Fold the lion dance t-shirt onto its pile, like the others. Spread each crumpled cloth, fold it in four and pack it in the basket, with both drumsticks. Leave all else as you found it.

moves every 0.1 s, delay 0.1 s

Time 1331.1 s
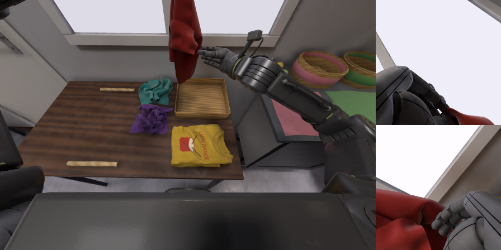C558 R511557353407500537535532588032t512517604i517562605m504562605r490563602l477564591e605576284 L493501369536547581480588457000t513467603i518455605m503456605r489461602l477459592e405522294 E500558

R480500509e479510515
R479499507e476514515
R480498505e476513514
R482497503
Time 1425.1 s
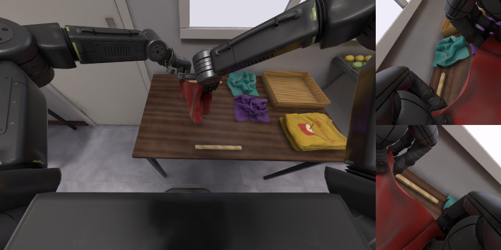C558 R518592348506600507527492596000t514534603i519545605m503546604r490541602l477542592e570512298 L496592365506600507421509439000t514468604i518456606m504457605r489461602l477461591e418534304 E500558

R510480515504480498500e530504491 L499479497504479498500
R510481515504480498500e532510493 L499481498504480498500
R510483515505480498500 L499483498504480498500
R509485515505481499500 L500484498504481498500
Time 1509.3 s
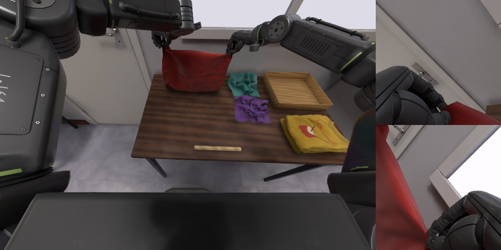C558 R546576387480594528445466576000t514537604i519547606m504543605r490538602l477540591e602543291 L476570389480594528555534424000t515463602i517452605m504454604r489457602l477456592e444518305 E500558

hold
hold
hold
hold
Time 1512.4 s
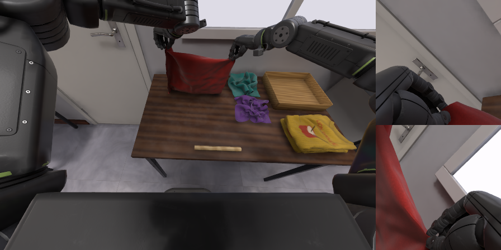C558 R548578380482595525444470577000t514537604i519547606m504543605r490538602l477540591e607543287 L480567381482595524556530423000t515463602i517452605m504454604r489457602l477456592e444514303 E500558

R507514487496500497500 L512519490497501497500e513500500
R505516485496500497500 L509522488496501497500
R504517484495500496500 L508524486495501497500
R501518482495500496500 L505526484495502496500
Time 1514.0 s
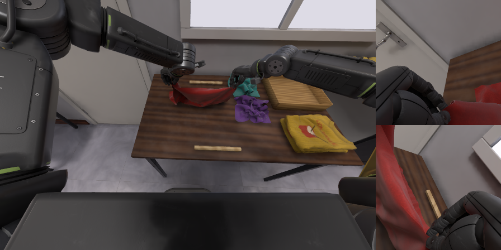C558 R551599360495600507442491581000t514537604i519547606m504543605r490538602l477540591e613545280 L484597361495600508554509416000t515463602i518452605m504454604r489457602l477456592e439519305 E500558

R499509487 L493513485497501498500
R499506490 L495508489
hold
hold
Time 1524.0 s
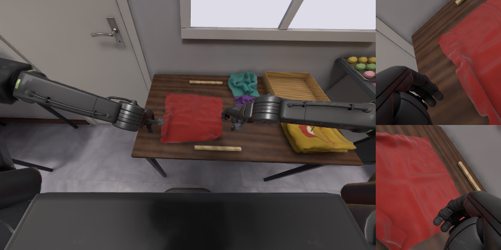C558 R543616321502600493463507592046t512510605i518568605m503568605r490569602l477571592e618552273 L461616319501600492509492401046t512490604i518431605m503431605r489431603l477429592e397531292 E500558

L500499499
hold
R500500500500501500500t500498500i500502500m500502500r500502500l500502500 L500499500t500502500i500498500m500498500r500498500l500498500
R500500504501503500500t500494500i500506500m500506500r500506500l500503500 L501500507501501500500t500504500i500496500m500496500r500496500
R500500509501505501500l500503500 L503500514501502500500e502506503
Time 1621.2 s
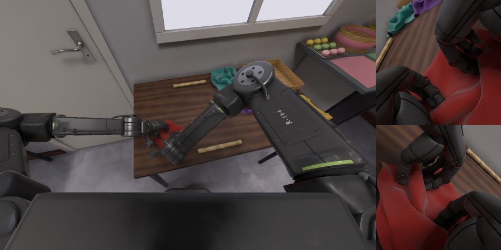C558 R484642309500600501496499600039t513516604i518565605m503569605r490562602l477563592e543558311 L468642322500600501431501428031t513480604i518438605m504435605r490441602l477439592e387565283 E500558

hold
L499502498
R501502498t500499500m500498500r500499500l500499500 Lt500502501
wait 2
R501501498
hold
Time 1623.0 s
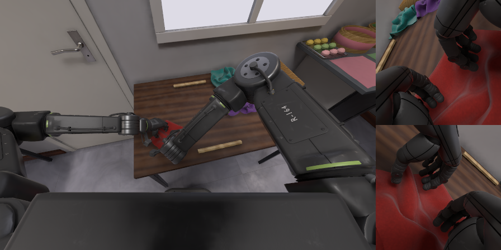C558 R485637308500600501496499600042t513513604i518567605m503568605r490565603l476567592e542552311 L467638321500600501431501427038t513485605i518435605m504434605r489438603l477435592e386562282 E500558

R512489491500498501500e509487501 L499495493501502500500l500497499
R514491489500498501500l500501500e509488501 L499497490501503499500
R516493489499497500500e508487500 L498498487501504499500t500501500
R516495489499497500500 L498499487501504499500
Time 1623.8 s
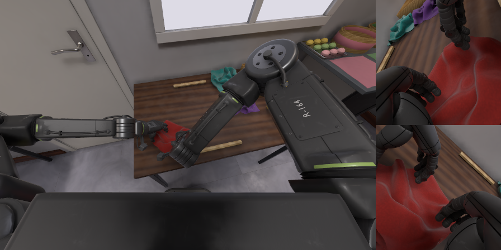C558 R492632303499600500491500600062t513502604i518577605m503577605r490577603l477578590e547546311 L466636316502600502428503431062t513498605i518423605m504424605r489423603l477422591e383561278 E500558

Rl501498501
Rl501499501
Rl500501500
L500500499t500502500i500498500m500497500r500497500l500498499
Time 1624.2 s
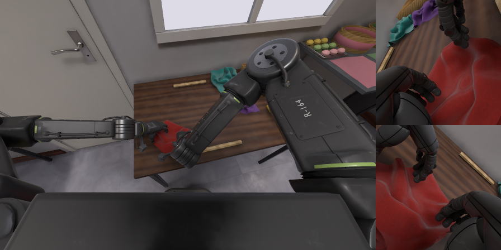C558 R492632302500600500491500600062t513502604i518577605m503577605r490577603l477577591e548546311 L466636316502600502427503431062t513498605i518423605m504424605r489423603l477422591e383562278 E500558

L499500497t500504500i500496500m500496500r500496500l500496498
L498501494
L497502491500501499500
L496504489
L497506490
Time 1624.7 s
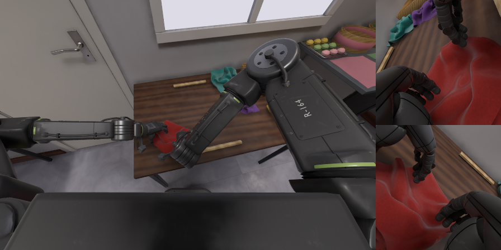C558 R492632302500600500491500600062t513502604i518577605m503577605r490577603l477578591e548546311 L466636315502600502427503431069t513502604i518420605m504420605r489420603l477421590e382562277 E500558

L498507493501500499500
L500509496
L500510498
L501510499
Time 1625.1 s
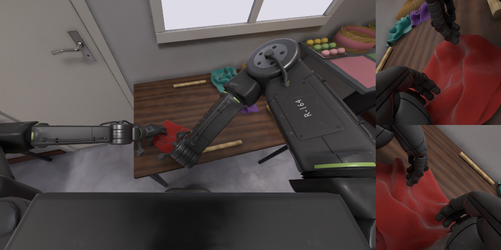C558 R492632302500600500491500600062t513502604i518577605m503577605r490577603l477578591e548546311 L465638313503600503427504432070t513502604i518419605m504420605r489420603l477421590e381563275 E500558

L501509499
L501507499
hold
hold
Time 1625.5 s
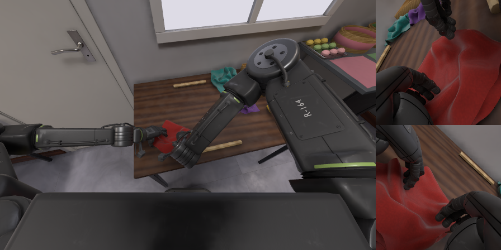C558 R492632302500600500491500600062t513502604i518577605m503577605r490577603l477578591e548546311 L465641313504600503427505432070t513502604i518419605m504420605r489420603l477421590e382565275 E500558

hold
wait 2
L501501499
L501502499
L501504499
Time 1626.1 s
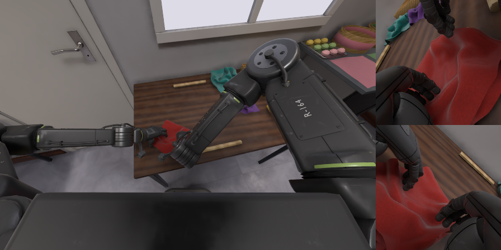C558 R492632302500600500491500600062t513502604i518577605m503577605r490577603l477578591e548546311 L464642313504600503427505432070t513502604i518419605m504420605r489420603l477421590e382565275 E500558

L501504499
L500504499
R501500499 L500504499
hold
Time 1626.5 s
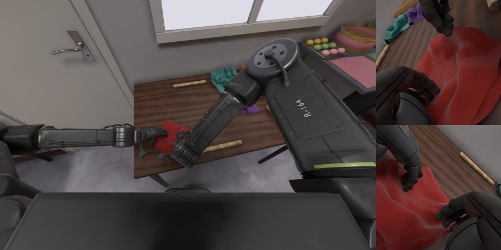C558 R492632303500600500491500600062t513502604i518577605m503577605r490577603l477578591e547546312 L465643313503600503427505432070t512503604i518419605m504420605r489420603l477421590e382566275 E500558

L500503499m499499500
Lm499499501
Lt501499500
Lm500499501
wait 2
L499503499t501493500i500508500m500505500r500504499l500507502
L499503498t500487500i500513500m500511500r500510499l500512502
L498503497t500486500i500514500m500512500r500511500l499512501
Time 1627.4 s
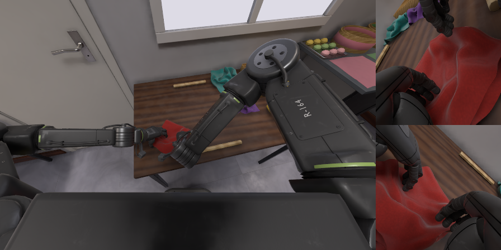C558 R492632303500600500491500600062t513502604i518577605m503577605r490577603l477578591e548546312 L465643313503600503427505432069t512502604i518421605m503420605r489421602l477423591e382566275 E500558

L497503497t500486500i500513500m500512500r500512500l499508499
L497503496t500486500i500512500m500512500r500512500l499507499
L497503496501500499500t500486500i500512500m500512500r500512500l500504500
L497503496t500487500i500504500m500512500r500505500l500505500
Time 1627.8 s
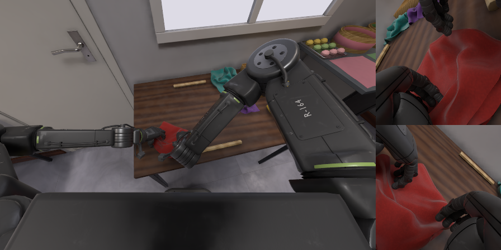C558 R492632303500600500491500600062t513502604i518577605m503577605r490577603l477578591e548546312 L464642312503600503427505432046t512494604i518437605m503433605r489435602l477437592e381566274 E500558

L497503497t501487500i500505500m500505500r500505500l500505500
L497503497501500499500t501487500m500505500
L497503497t501487500r500503500l500502500
L497504497t501492499i500503499r500506500l500505500
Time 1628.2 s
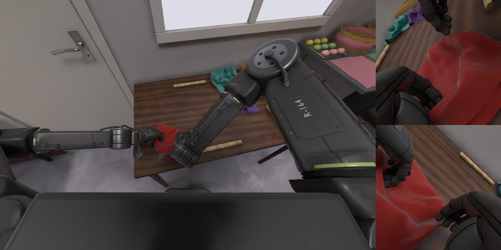C558 R492632303500600500491500600062t513502604i518577605m503577605r490577603l477578591e548546312 L463642311504600503427505432032t512488604i518443605m503443605r489443602l477442592e381565273 E500558

L497504497501500499500t502480496i500510498m500506499r500507500l500506500
L497503497t503470490i499515495m500509497r500507500l500506500
L497503497502500499500t503470490i499515495m500508497
L497501496t502482494i500511497m500506499r500504500l500504500
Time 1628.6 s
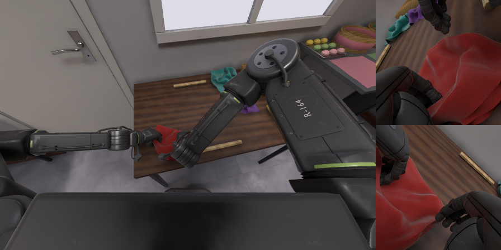C558 R492632303500600500491500600062t513502604i518577605m503577605r490577603l477578591e548546312 L462642310505600504427506432016t513478604i518450604m503448604r489449602l477448592e380565271 E500558

L497502495t501492498i500508498m500503500r500504500l500504500
L497503495501500499500t501497500i500506499m500502501r500504500l500504500
L497503495t501498500r500504500l500504500
L497504496t500500501i500505500r500504500l500503500
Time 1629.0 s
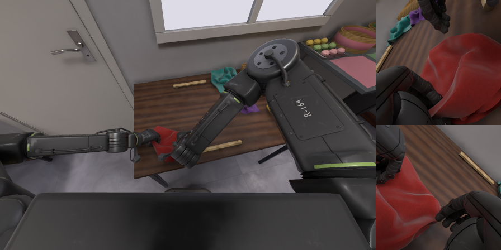C558 R492632302500600500491500600062t513502604i518577605m503577605r490577603l477578591e548546312 L461643309506600505427508432004t513469602i517453604m503453604r489455603l477453592e379566269 E500558

L496504496t500501501i500504500m500501501l500503500
L497504496t500501501r500503499
Lm500502500r500503499l500502500
L498504497m500501500l500502500
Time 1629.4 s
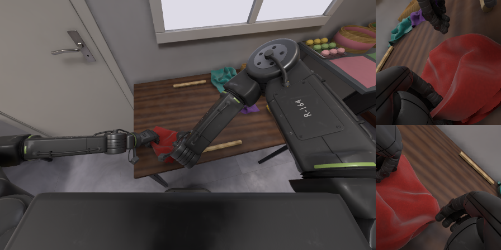C558 R492632303500600500491500600062t513502604i518577605m503577605r490577603l477578591e547546312 L460642309507600506427509432005t513472604i517453605m503454604r489458603l477457592e378566267 E500558

Lt500501500m500501501
Li500503500
hold
Lr501501500l500501500
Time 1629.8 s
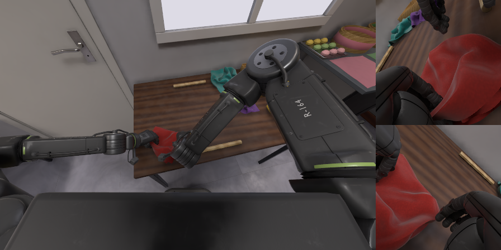C558 R492632303500600500491500600062t513502604i518577605m503577605r490577603l477578591e547546312 L460642308507600506427509432005t513473604i517454606m503455605r489460602l477459592e377565267 E500558

Lr500502500
Lm500501500
Lr500501500
hold
L499504499t500494499i500505498m500502500
L499503499t501487496i500509496m500504499
L499502499t502479492i499513495m501506498
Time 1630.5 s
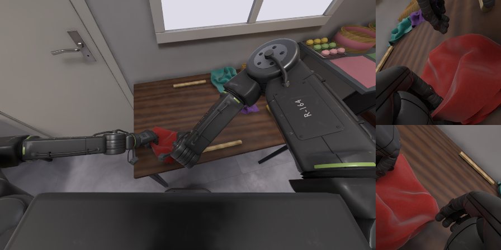C558 R492632303500600500491500600062t513502604i518577605m503577605r490577603l477578591e547546312 L460642308507600506427509432004t513473604i518455606m503457605r489461602l477460592e377565267 E500558

Lt502477491i499514494
L500502499500500500500
Lt502477491m500506497
Li496514494
hold
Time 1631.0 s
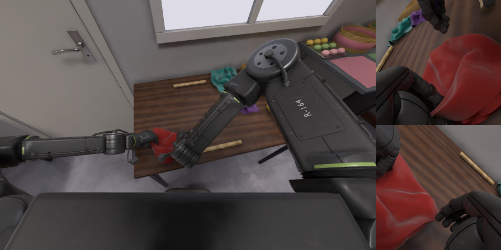C558 R492632302500600500491500600062t513502604i518577605m503577605r490577603l477578591e548546312 L460642308507600506427509432002t514472604i521456606m504458605r489460603l477460592e378565267 E500558

hold
Lt501476490i493512495m501507497
L501500499500501500500
L500495499500503500500t501474490i493513494m500508497
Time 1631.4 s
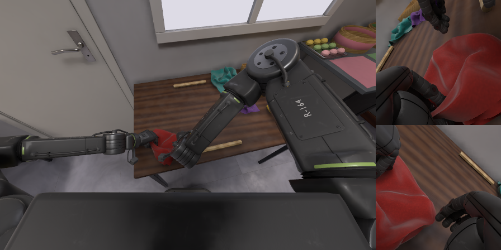C558 R492632302500600500491500600062t513502604i518577605m503577605r490577603l477578591e548546312 L460642308507600506427509432002t515473604i523458605m504458605r489460603l477460592e378565267 E500558

L500490499500506500500
L499485500500509501500i495515493
L500482500500511501500i499517492
L500482500500512501500
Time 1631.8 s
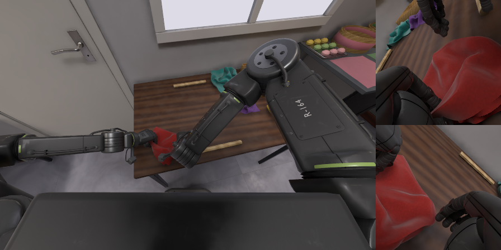C558 R492632302500600500491500600062t513502604i518577605m503577605r490577603l477578591e548546311 L459640308507600505424509436001t513471604i515456606m502459605r489461603l477460592e377563266 E500558

L500484500499513501500t502475489
L500486500499513501500i498517493m503508496
L500488500499512501500
L501491500499511501500
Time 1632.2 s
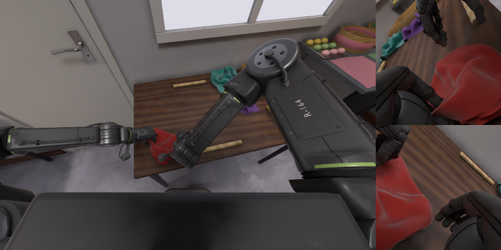C558 R492632302500600500491500600062t513502604i518577605m503577605r490577603l477578591e548546311 L459635308506600504416508446001t514471605i519456606m502458606r489461603l477460592e377557268 E500558

L501494500t501474489e503491506
L501496500500505500500e501497502
L501498500e501500501
hold
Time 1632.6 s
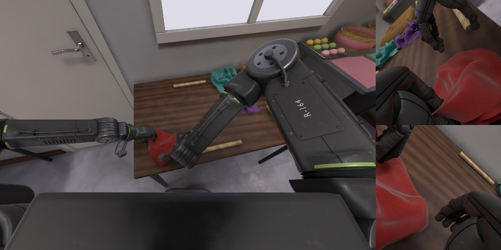C558 R492632302500600500491500600062t513502604i518577605m503577605r490577603l477578591e548546311 L459633308506600503412507454001t515472605i519457606m505459606r489461603l477460592e377554269 E500558

hold
hold
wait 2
R501500501 L501499500 B499501499
R502500502 L502499501 B498502498
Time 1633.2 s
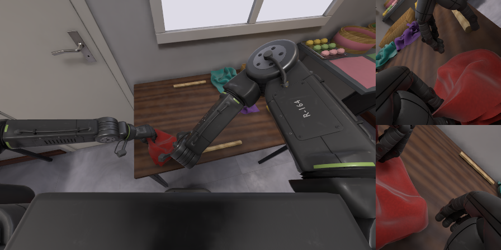C558 R492633302500600500491500600062t513502604i518577605m503577605r490577603l477578591e548546311 L459634309506600503411507455002t515472605i519457606m505459606r489461603l477460592e377554269 E500558

R502499504 L502499502500499500500 B496503497
R502499505500499500500 L502500503 B495503497
R503499506 L503500505 B493504496
R504499508 L504499507500499501500 B492505495
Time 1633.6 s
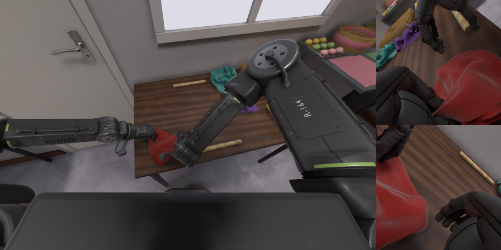C558 R493633303500600500491500600062t513502604i518577605m503577605r490577603l477578591e548546311 L459634309506600503411507454002t515472605i519457606m505459606r489461603l477460592e378554269 E500558

R504500509500498500500 L504499508500498501500 B491506494
R504500511 L503499509 B491507493
R504500513500498500500 L504500510500498500500 B490508492
R505499514500498500500e508493499 L504499511501498500500 B489508492
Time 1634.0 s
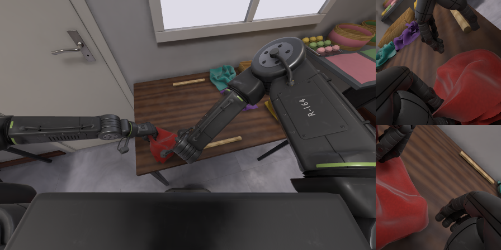C558 R493633306500600499489500599062t513502604i518577605m503577605r490577603l477578591e550545311 L460634311506600503412506453002t515472605i519457606m505459606r489461603l477460592e378554272 E500558

R505499515501498500500 L505499512501498500500 B488509492
R505499515501498500500 L505499513501497500500 B487509491
R505499516501497500500 L505499513 B486510490
R505500517 L505500514500497500500 B486510490
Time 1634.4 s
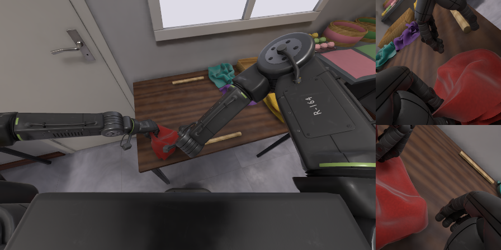C558 R495632311500600500487500599062t513502604i518577605m503577605r490577603l477578591e553543311 L461633315506600503413507451002t515472605i519457606m505459606r489461603l477460592e380555274 E500558

R506499518500497500500 L505499515500497500500 B486510490
R505499519 L505499515500497500500 B486510490
R505499519500497501500 L505499515500497500500 B485510490
R505499518500497501500e507494498 L504499515 B486510490
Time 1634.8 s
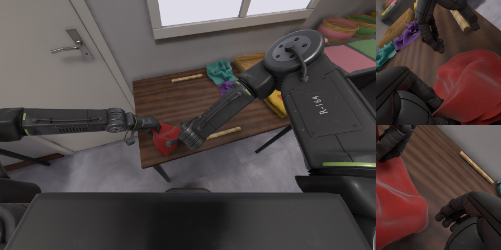C558 R496633316500600500484500599062t513502604i518577605m503577605r490577603l477578591e556542310 L462633320506600503414507449002t515472605i519457606m505459606r489461603l477460592e382555277 E500558

R505499518e506494498 L504499515501497500500 B486510490
R505499518500497500500e506495499 L504499515e507497513 B486510490
R505500518e507497499 L504499515501497500500e508497511 B486510491
R504499516500497500500e506498499 L504499513e509497511 B487509491
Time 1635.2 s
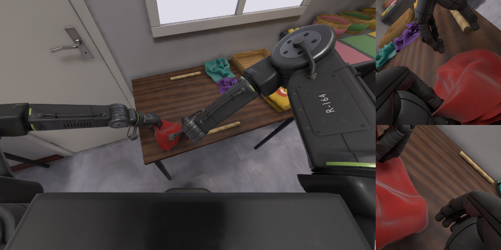C558 R497632322499600500482500598062t513502604i518577605m503577605r490577603l477578591e559540309 L463633324506600503416507447002t515472605i519457606m505459606r489461603l477460592e384555280 E500558

R504500516e505498499 L504499513500498500500e508499509 B488509492
R504499515500498500500 L504499513500498500500e507500509 B489508492
R503499514500498500500 L503499512500498500500e506499508 B490508493
R503499513501498500500 L503499511500498500500 B490507493
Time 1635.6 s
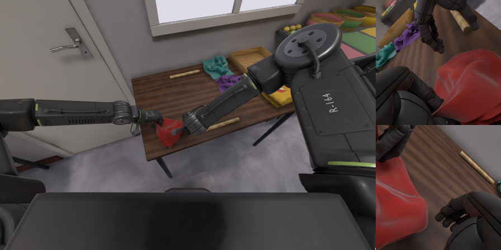C558 R498632327500600499479501598062t513502604i518577605m503577605r490577603l477578591e560539310 L464633329506600504417507445002t515472605i519457606m505459606r489461603l477460592e386554283 E500558

R503499511 L503499509500498500500 B491506494
R503499510 L503499508 B492505494
R503499508500499500500 L502499507 B494505495
R502500507500499500500 L502500506501499500500 B495504496
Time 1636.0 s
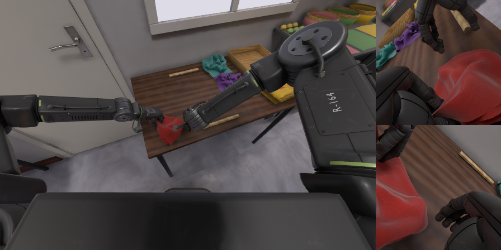C558 R499632331500600500477500597062t513502604i518577605m503577605r490577603l477578591e562538310 L465633333506600504418507443002t515472605i519457606m505459606r489461603l477460592e388553285 E500558

R501500506 L501500504 B496503498
L501500502500499500500
R502499501500499501500
hold
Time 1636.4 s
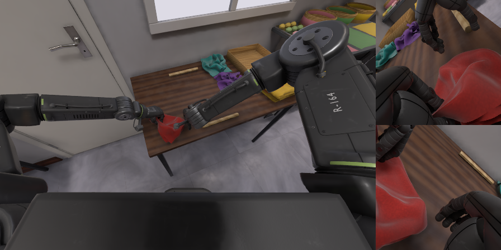C558 R499632333500600500476500597062t513502604i518577605m503577605r490577603l477578591e562538310 L465633334506600504419507442002t515472605i519457606m505459606r489461603l477460592e388553286 E500558

hold
L501499499
R500499499
hold
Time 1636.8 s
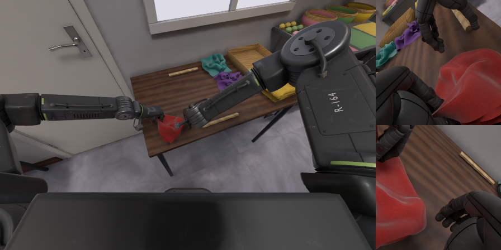C558 R499632334499600499476500597062t513502604i518577605m503577605r490577603l477578591e563538309 L465633334506600504419507442002t515472605i519457606m505459606r489461603l477460592e388553286 E500558

hold
hold
R504497500 L502492500500499500500
R507493501e511499498 L503485500500497500500
R511490502500499500500e518500497 L504476501500495500500
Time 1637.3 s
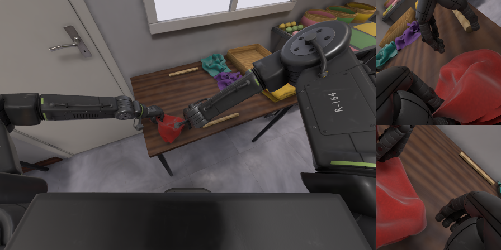C558 R499632334499600500476500597062t513502604i518577605m503577605r490577603l477578591e563538310 L465632335506600504419507442002t515472605i519457606m505459606r489461603l477460592e388553286 E500558

R513487502e521501496 L504471501500494500500
R515486503500498500500e525502495 L504467502501492500500
R517484504e529502493 L505466503501491500500
R519483505501498500500e533503491 L504465504501489500500
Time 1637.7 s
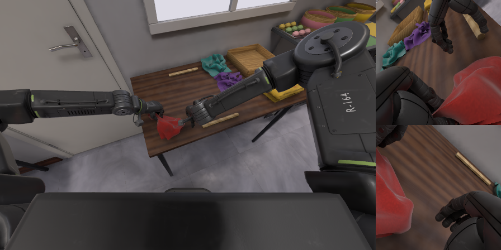C558 R502629335499600500475500597062t513502604i518577605m503577605r490577603l477578591e569538308 L466625335506600504422507437002t515472605i519457606m505459606r489461603l477460592e387551284 E500558

R520482506501497500500e532504490 L505463506501487500500
R521481507500497500500e530500489 L504463507501485499500
R522481507500496500500 L504463508501483499500
R522481507500496500500e527494487 L503464509502482498500
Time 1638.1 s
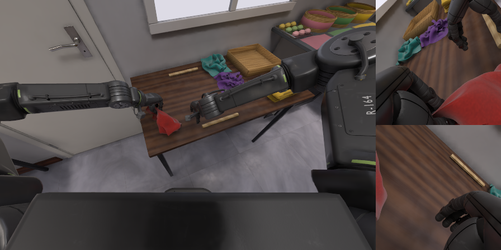C558 R509623337500600500472500596062t513502604i518577605m503577605r490577603l477578591e578538306 L467613337505600506433508427002t515472605i519457606m505459606r489461603l477460592e386548283 E500558

R523480508500496500500e530496485 L503466510502482499500
R523481508500496500500 L503468510502482499500
R523481509500496500500 L503470510502482499500
R523482509500496500500 L502472511502483499500
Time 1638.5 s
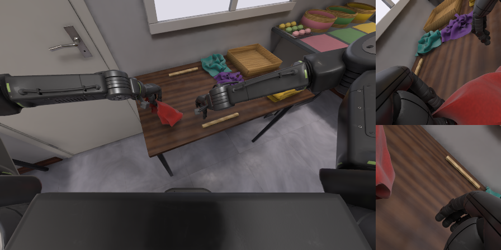C558 R516617339500600500468500595062t513502604i518577605m503577605r490577603l477578591e587536301 L468603341505599509448510415002t515472605i519457606m506458606r489460603l477460592e387545284 E500558

R522483509500496500500e520495486 L501473511502483499500
R521484508500496500500e521500486 L500475510502484500500t501473489
R521486508 L500478510502485500500
R520487507500497500500 L501481509502486500500m499509496
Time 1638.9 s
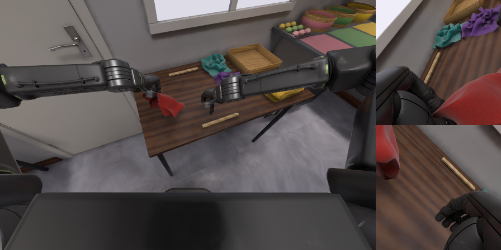C558 R522612342500600500464500593062t513502604i518577605m503577605r490577603l477578591e594534297 L468595344505599511463512408002t514472605i519457606m506458606r489460603l477460592e389543286 E500558

R518488507501497500500 L500483509502487500500
R516490506 L500486508501489500500
R513492505500498500500 L500488506501491500500
R509494503 L500492504501494500500
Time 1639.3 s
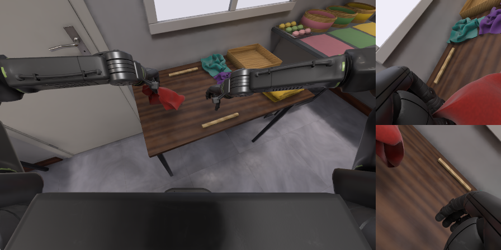C558 R527609345500600500461500592062t513502604i518577605m503577605r490577603l477578591e599534293 L468590347503599513476513404002t514473605i519458606m507459606r489460603l477460592e391540288 E500558

R505496501500499500500 L500495502501496500500
hold
hold
hold
